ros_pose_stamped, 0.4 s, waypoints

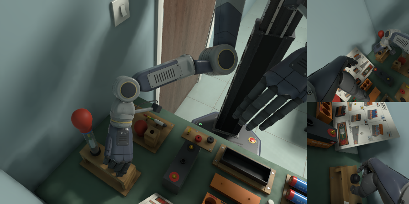R 656 -384 918, 20 -28 -94, 83 56 1, 29, tips 15 17 124, 15 77 126, 7 44 73, -10 40 63, -22 39 58. L 523 -88 1182, 3 -16 -99, -85 52 -11, 96, tips 15 12 123, 21 -106 124, 4 -106 125, -13 -107 122, -28 -104 102. Base. Camera 871 -189 1524, -61 -23 -76, -37 93 1
right_pose: {position: {x: 0.6556, y: -0.3842, z: 0.9177}, orientation: {x: 0.462, y: 0.869, z: -0.079, w: 0.158}}
right_gripper: {position: 0.0288}
right_thumb: {thumb_x: 0.0152, thumb_y: 0.0165, thumb_z: 0.1245}
right_index: {index_x: 0.0149, index_y: 0.0768, index_z: 0.1258}
right_middle: {middle_x: 0.0066, middle_y: 0.0438, middle_z: 0.0729}
right_ring: {ring_x: -0.0099, ring_y: 0.0400, ring_z: 0.0626}
right_little: {little_x: -0.0217, little_y: 0.0392, little_z: 0.0577}
left_pose: {position: {x: 0.5229, y: -0.0875, z: 1.1821}, orientation: {x: 0.483, y: -0.872, z: 0.076, w: 0.024}}
left_gripper: {position: 0.0960}
left_thumb: {thumb_x: 0.0150, thumb_y: 0.0120, thumb_z: 0.1231}
left_index: {index_x: 0.0211, index_y: -0.1056, index_z: 0.1242}
left_middle: {middle_x: 0.0040, middle_y: -0.1062, middle_z: 0.1253}
left_ring: {ring_x: -0.0126, ring_y: -0.1069, ring_z: 0.1215}
left_little: {little_x: -0.0281, little_y: -0.1044, little_z: 0.1022}
base: {forward: 0.0000, left: 0.0000, turn_left: 0.000}

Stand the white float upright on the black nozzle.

right_pose: {position: {x: 0.6527, y: -0.3822, z: 0.9291}, orientation: {x: 0.462, y: 0.869, z: -0.079, w: 0.158}}
right_gripper: {position: 0.0226}
right_thumb: {thumb_x: 0.0152, thumb_y: 0.0214, thumb_z: 0.1240}
right_index: {index_x: 0.0154, index_y: 0.0708, index_z: 0.1253}
right_middle: {middle_x: 0.0066, middle_y: 0.0432, middle_z: 0.0743}
right_ring: {ring_x: -0.0098, ring_y: 0.0399, ring_z: 0.0659}
right_little: {little_x: -0.0212, little_y: 0.0391, little_z: 0.0592}
left_pose: {position: {x: 0.5227, y: -0.0875, z: 1.1821}, orientation: {x: 0.483, y: -0.872, z: 0.076, w: 0.024}}
base: {forward: 0.0001, left: 0.0001, turn_left: 0.000}
